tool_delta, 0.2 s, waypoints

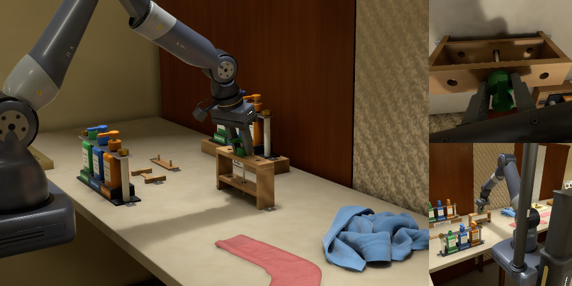R 58 420 1635, 23 94 23, -71 0 70, 32. Base. Camera 549, -1 24 97, 100 3 0

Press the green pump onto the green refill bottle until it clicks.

R500500500500500500468 B500500500
